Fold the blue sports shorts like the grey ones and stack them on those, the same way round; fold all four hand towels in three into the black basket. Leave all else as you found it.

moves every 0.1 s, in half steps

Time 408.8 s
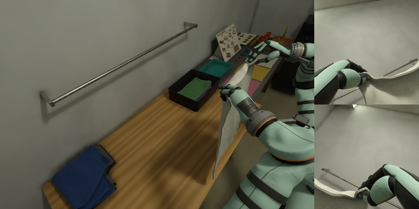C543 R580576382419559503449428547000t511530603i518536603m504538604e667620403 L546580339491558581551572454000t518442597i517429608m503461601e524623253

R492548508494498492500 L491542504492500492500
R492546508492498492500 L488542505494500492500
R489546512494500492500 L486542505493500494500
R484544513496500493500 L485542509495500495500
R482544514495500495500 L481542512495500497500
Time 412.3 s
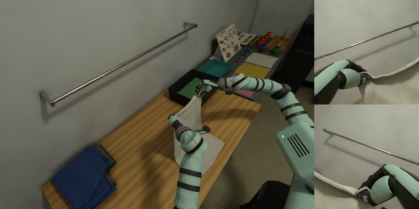C543 R544636415434575493436450559000t511530603i518536603m504538604e655644415 L510638369502575567564550442000t518442597i517429608m503461601e512650260

hold
hold
hold
hold
hold
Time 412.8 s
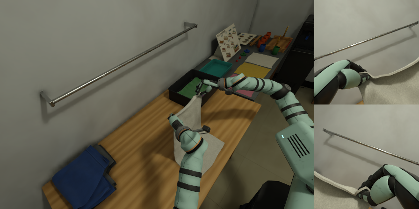C543 R544636415434575493436450558000t511530603i518536603m504538604e655644415 L510638369502575567564550442000t518442597i517429608m503461601e512650260

hold
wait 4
R498504501 L497504503498500500500e500500506
R492512508499500498500 L492514508e499504510
R484522514 L484522514498500500500
R479530519497500497500 L479530519497500497500
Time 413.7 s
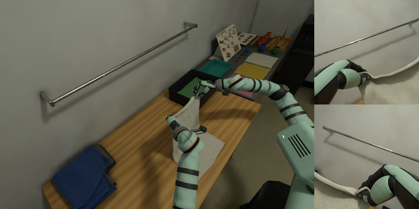C543 R541640417435576492436451559000t511530603i518536603m504538604e654645415 L507643372502576565564549441000t518442597i517429608m503461601e512651261

R476534523497500495500 L476534523497500497500
R473536524 L476538523497500497500
R473538524499502498500 L474540522497498497500
R474538522497502495500e472514497 L473538524497498497500
R475538525497500495500 L475538525497500497500
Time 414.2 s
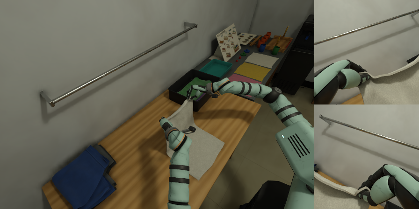C543 R533652424439578490434456560000t511530603i518536603m504538604e647650415 L499654379505578562566544439000t518442597i517429608m503461601e511656267

R475538525497500495500 L476538523497500497500
R473540524 L473540524497498497500
R471540526499502498500 L471540526497498497500
R468538527497502495500 L468542527496500499500
R468538529497502495500 L468540527497500497500
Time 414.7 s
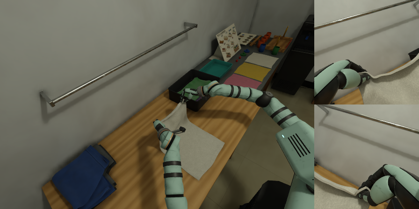C543 R524664432442581488432461562000t511530603i518536603m504538604e638655414 L491667387507581559567540438000t518442597i517429608m503461601e511662274

R470540527497502495500 L470540527497498497500
R471540526 L473540526497498497500
R476540521499500498500 L478540521497498497500
R484540514497500495500 L484540514496498499500
R495540503498502493500 L495540503494500499500
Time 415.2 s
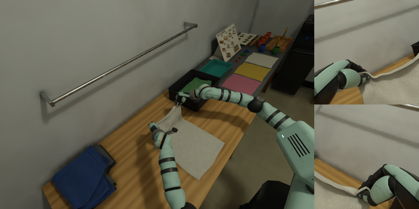C543 R517676438446583485430466563000t511530603i518536603m504538604e628661410 L484679393509583555569535437000t518442597i517429608m503461601e513667282

R508540494498502493500 L506542493493500496500
R519542482498502493500 L519540482493498496500
R527542474498502491500e524508512 L529540474492498498500e493510480
R533538469498502491500 L534536472493498496500
R535536470496500491500 L535534470491498496500
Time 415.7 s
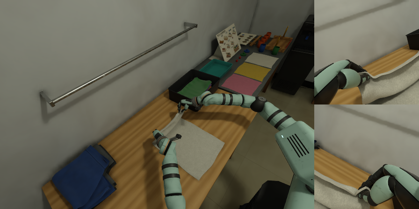C543 R523689433452586485429472565000t511530603i518536603m504538604e634664413 L490691387511586550571528436000t518442597i517429608m503461601e512670277

R535532468494500490500 L535532468491500496500
R536530466494500490500 L535528468491500494500
R538528466494500490500 L538524466492500492500
R538526464494500490500 L540524465492500492500
R538526464494500490500 L538522464491500494500
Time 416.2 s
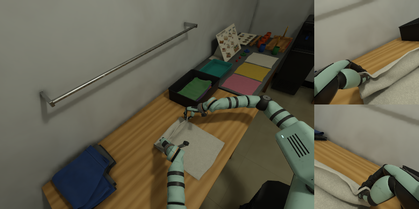C543 R533698424459589481428481566000t511530603i518536603m504538604e642665416 L500700378516589543573519434000t518442597i517429608m503461601e510672269

R538524466494500492500 L538522466491502494500
R535522468494500492500 L535520468491502494500
R533520469496500493500 L533518469493500496500
R525512475496500493500 L527512476495500497500
R519508484 L519506484495500497500
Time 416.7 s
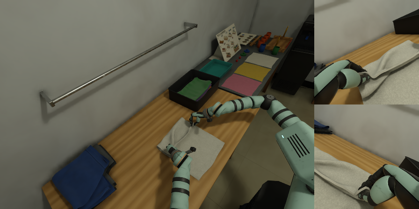C543 R541703417464591477427488567000t511530603i518536603m504538604e648665418 L508705370519590538573512433000t518442597i517429608m503461602e509673263

R511502490 L509502490
R505498495499498498500 L505498497
hold
hold
R500498498
R500496498
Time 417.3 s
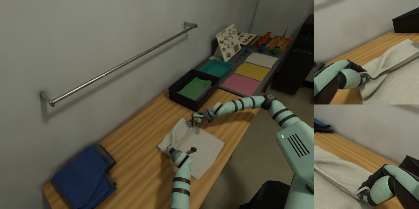C543 R542704416466591476426490567000t511530603i518536603m504538604e649665418 L509706370520591537573511433000t518442597i517429608m503461602e509672263

R500488502501500502500 L498488500502500500500
R497480505503500505500 L495478503505500503500
R492470508504500507500 L492468506509500506500
R487462511506500508500e488488497 L489460510510500509500
R484458514506500508500 L484456513512500509500
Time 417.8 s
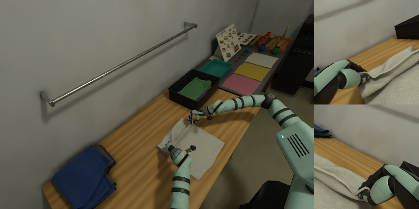C543 R539697418461590480427483566000t511530603i518536603m504538604e648663418 L506698372516589543573519434000t518442597i517429608m503461602e509671263

R483458518506500510500 L481456516512500511500
R480458520506500510500i497484490 L479458519510500509500e502490515
R478460521504500509500 L478458521511502507500
R478462521504500509500 L476458523511502507500
R476466521504500507500 L473462524509500506500
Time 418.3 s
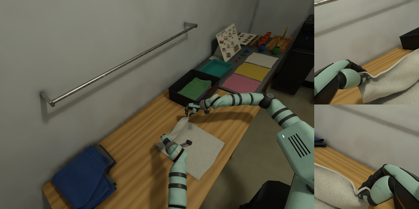C543 R532687425454587483428475565000t511530603i517536603m504538604e645661417 L499688378510586551570530435000t518442597i517429608m503461601e510669266

R473468524504500507500 L471464526509500506500
R473470524504500509500 L471468526511500507500
R475474525504500509500 L470474527509500506500
R473476524504500507500 L468478529509500506500
R472478528504500507500 L465480532509500504500
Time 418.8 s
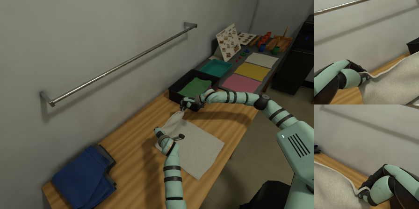C543 R525681431449585485430469564000t511530603i517536603m504538604e638661414 L491681386506582557568538437000t518442597i517429608m503461601e511668273

R471482526504500507500 L462484534507500504500
R473488524504500507500 L465488532507500506500
R479494519504500507500 L470496527507500506500t499490493
R486506515 L476514523
R492518506 L484530514
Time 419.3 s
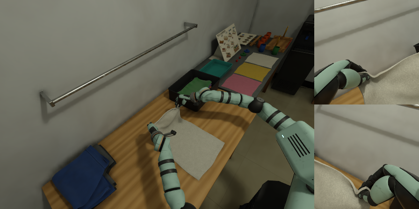C543 R517680438444582487431463562000t511530603i517536603m504538604e630663411 L481682395504580561566544439000t518441597i517429608m503461601e514670283

R506518491500502498500 L508524494498498500500
R524512479499502496500 L530510473496498499500
R533506469497500495500 L541504461495498497500e488498466
R535508468497500495500e528496511 L545504460493498496500
R535514470498500493500 L542510463493500496500
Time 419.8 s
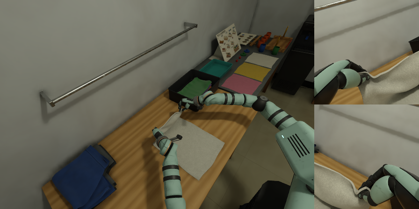C543 R524685433447584487431466564000t511530603i517536603m504538604e636663414 L489686388504582557568540438000t518441597i517429608m503461601e511671276

R535516470496500493500 L538514464493500494500
R533518469494500492500 L536518466492500492500
R533516469496500493500 L538520466492500492500
R532518471496500493500 L538522466491500494500
R530522473494500490500 L535522468491500494500
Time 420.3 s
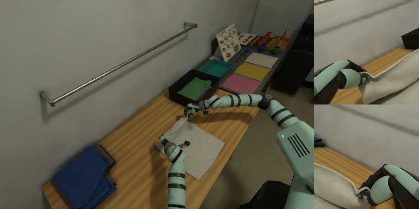C543 R532691425453587484429474565000t511530603i517536603m504538604e644663417 L499692379509585552570531436000t517442597i517429608m503461601e510672267

R528524472494500490500 L534524472489500493500
R527526474494500490500 L532528471489500493500
R527528476494500490500 L532530473491500494500
R525528475494500490500 L530530473491500494500
R524528477494500490500 L527528474491500494500
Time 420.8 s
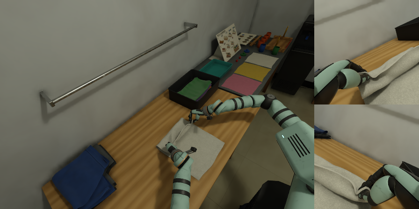C543 R540699418461590479427484567000t511530603i517536603m504538604e648664418 L507701371514589544572521434000t517442597i517429608m503461601e509673262

R521526481494500490500 L524526477491500494500
R516520486 L519520484493500496500
R511514488497500495500 L513514489495500497500
R506506493 L508506494
hold
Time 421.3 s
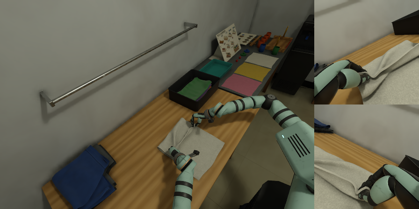C543 R543704415465591477427489567000t511530603i517536603m504538604e650665418 L511706368517590540573516434000t517442597i517429608m503461601e509674260

hold
R502496499 L502496499
hold
R500490500 L498490501
R497484503 L494482507
R494476507501500502500e490490498 L489474512501500502500
R492470508503500503500 L484470514503500505500
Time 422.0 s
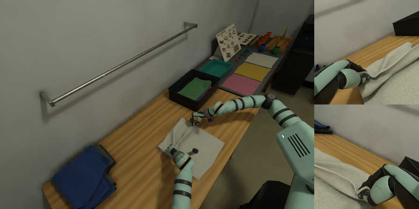C543 R542701416465591477427488567000t511530603i517536603m504538604e649663418 L509703369516590540573517434000t517442597i517429608m503461601e509673262

R489468510503500503500 L481466518503500505500
R487468511503500503500 L479464519503500503500
R487468511503500505500 L476464521505500503500
R486468513505500505500 L476468523505500505500
R484468513505500505500 L476468523503500505500e503490528
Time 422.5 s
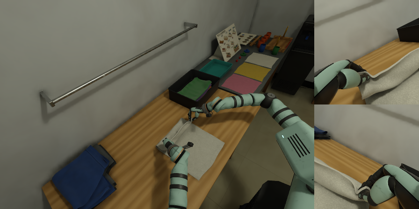C543 R538694420462590480427484566000t511530603i517536603m504538604e647661417 L502695375513589543572521434000t517442597i517429608m503461601e510670267

R484470514 L473468524503500503500e503488528
R483472516503500503500 L473470524505500503500
R481474516505500505500 L471474524505500505500
R481474516505500505500 L471474526505498505500
R481474516503500503500 L473478526
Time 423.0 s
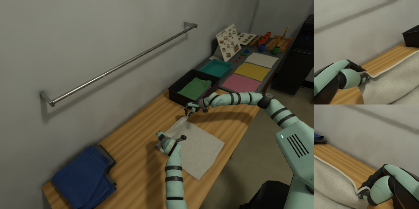C543 R532687425458589483428479566000t511530603i517536603m504538604e642660416 L494688383510588546571526435000t517441597i517429608m503461601e511668274

R483478516 L473482524503500503500
R486486513 L476488521501500502500
R501500496 L495502505498500500500
R521514483499502498500 L514514485497498497500
R532524473495500495500 L529524474497498495500
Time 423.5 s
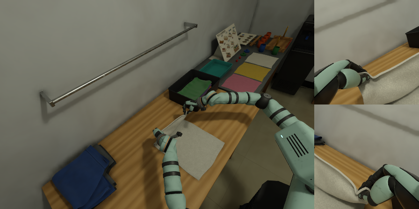C543 R531686426459589483428479566000t511530603i517536603m504538604e641660415 L490688386510588545571525435000t517441597i517429608m503461601e512668277

R533530469495500495500 L532530471497500495500
R530532473495500495500e519504505 L527532474497500497500
R527532476 L522532477495500497500
R524532479497500495500 L522532479495500495500
R523534481495500495500 L522534479497500495500
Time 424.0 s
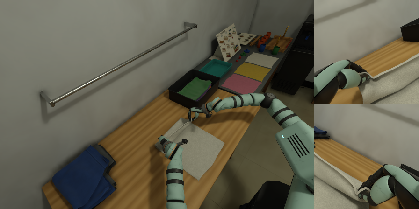C543 R538696419462590480427484567000t511530603i517536603m504538604e647661417 L497697379514589543573520434000t517441597i517429608m503461601e510672271

R519532482495500495500 L519532482497500495500
R517532484 L516530486495500497500
R514524487497500497500 L513524489497500497500
R510516492 L508516492
R505506495 L505506495
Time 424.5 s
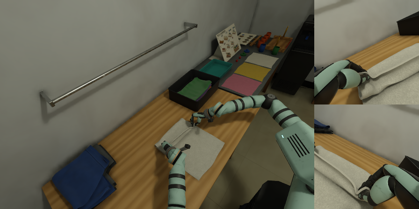C543 R542704416465591477427489567000t511530603i517536603m504538604e649664418 L501705376516590541573517434000t517442597i517429608m503461601e510675268

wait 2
R502496499
Rt505527488m500492496
Rt504515494i499496497m499502499 Lt497504501i500505500m500493502
Rt502492501i501521504m499521503 Lt495530509i500500499m500478505
Rt502475502i501536503m500530502 Lt495553508i501496498m500467504
Rt503471501i500533501m500532500 Lt495551506m500470502
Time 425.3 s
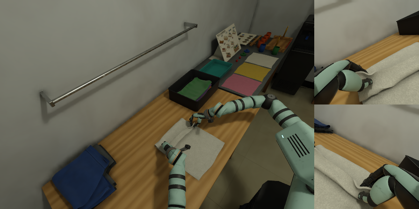C543 R542704415465591477427489567018t512524604i518553607m503556606e650664418 L501706376516590540573516434014t515463604i517430607m503443606e510675268

Rt501479500m500519499 Lt498534500i501495498
Rt500491499i500509498m500509499 Li500498499m500492499
Rt500498500 Lt500505499m500497500
hold
hold
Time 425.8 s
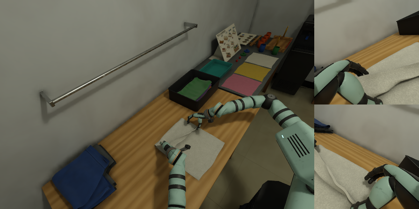C543 R542704415465591477427489567059t513503605i518575605m503575605e650664418 L501706376516590540573516434059t513496604i518425605m503425605e510675268

hold
L503496497
hold
L503496497
R503496497 L505496495
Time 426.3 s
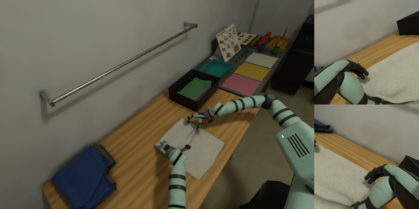C543 R542704415465591477427489567059t513504605i518575605m503575605e650664418 L501706376516590540573516434059t513496604i518425605m503425605e510675267

L506496493
R503498497 L508496492
R505498495 L510496492
R505496495 L510496492
R505496495 L511494490
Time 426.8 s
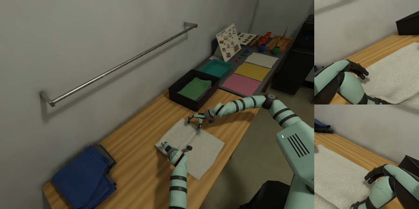C543 R543704415465591477427489567059t513504605i518575605m503575605e650664418 L503706374516590541573516434059t513496604i518425605m503425605e510675266

R505496495 L511494488498502500500
R505496495 L511496488
L511496490500500500500
R505498495 L511494490
R505498495 L513494491e499494496
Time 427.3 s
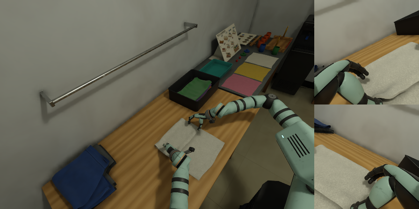C543 R544704414465591477427489567059t513504605i518575605m503575605e651664418 L506705371517590540573516433059t513496604i518425605m503425605e510674263

R505496495 L513496489
R505496495 L511494488
R503496495 L511494490
R505498495 L510496492
L508496492
